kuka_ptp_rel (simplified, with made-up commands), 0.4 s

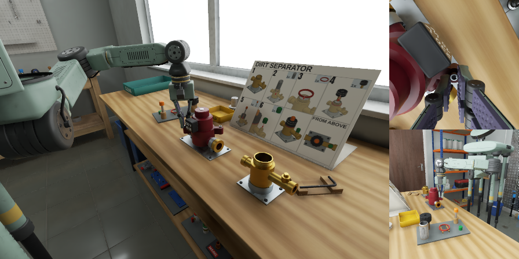R joints -58 104 81 119 73 91 77, 638 -29 95, 0 -1 -100, -65 76 0, 8. Torso joints 613. Base. Camera 178 -501 390, 65 61 -45, 65 -75 -7

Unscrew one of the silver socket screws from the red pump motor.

PTP_REL {A1 -1.07, A2 4.40, A3 2.14, A4 0.84, A5 -2.75, A6 -3.92, A7 -50.32}
GRIP(7.2)
